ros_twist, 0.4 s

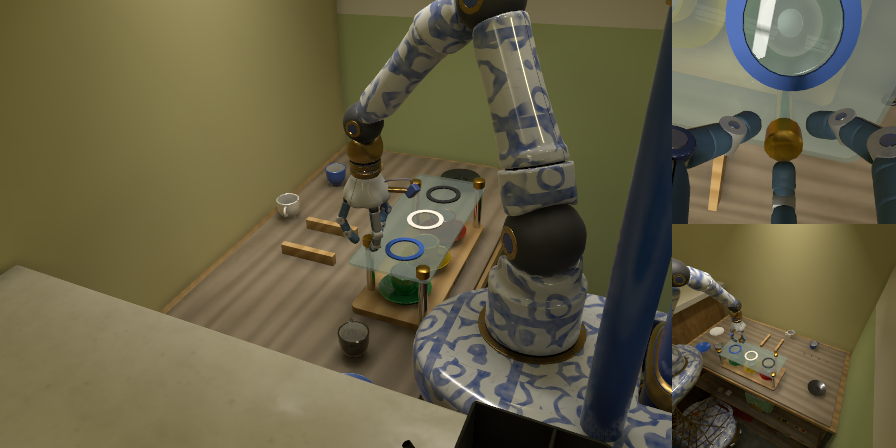R 414 -167 165, 0 0 -100, 28 96 0, 37, tips 0 -27 147, 23 13 147, -24 14 146. Base. Camera -33 745 839, 42 -74 -53, -89 -45 -7

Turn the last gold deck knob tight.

twist: {linear: {x: 0.000, y: 0.000, z: 0.002}, angular: {x: 0.00, y: 0.00, z: 2.14}}
gripper: {position: 0.026}
thumb: {thumb_x: 0.000, thumb_y: 0.023, thumb_z: 0.000}
index: {index_x: -0.018, index_y: -0.011, index_z: 0.000}
middle: {middle_x: 0.015, middle_y: -0.010, middle_z: 0.000}
cmd_vel: {linear: {x: 0.000, y: 0.000}, angular: {z: 0.000}}
